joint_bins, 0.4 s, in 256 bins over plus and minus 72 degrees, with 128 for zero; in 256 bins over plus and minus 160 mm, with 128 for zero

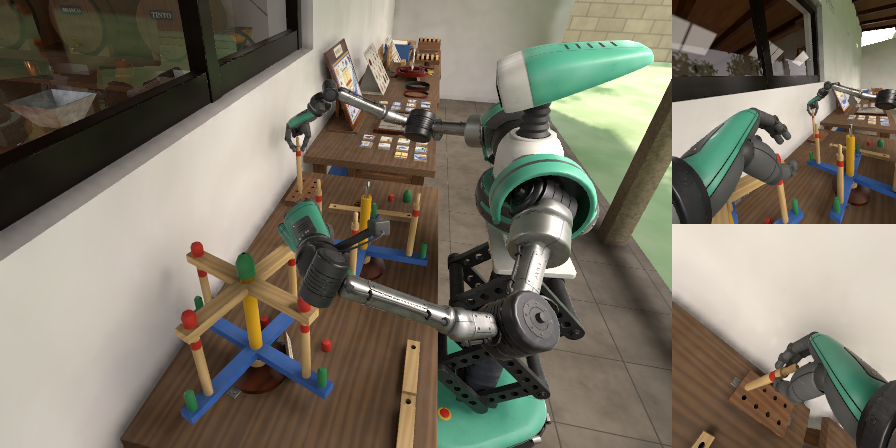R joints 81 29 -45 62 50 -77 12, 704 -235 234, 0 0 -100, 99 12 0, 10, tips 15 34 124, 24 59 125, 6 58 125, -10 42 57, -22 42 51. L joints 36 71 -1 77 141 -84 -33, 467 385 356, -1 -76 -65, -68 48 -55, 34, tips 15 -23 124, 24 -71 126, 7 -72 125, -10 -41 66, -22 -39 60. Torso joints 249. Base. Camera 317 978 774, 17 -81 -56, -98 -22 2

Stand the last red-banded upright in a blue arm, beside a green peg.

122 140 132 159 147 118 119 0 128 128 128 128 128 128 128 128 128 128 129 127 128 128 128 128 128 128 128 128 128 128 89 128 128 128 128 128 128 128 128 128 128 128 128 128 128 128 128 128 128 128
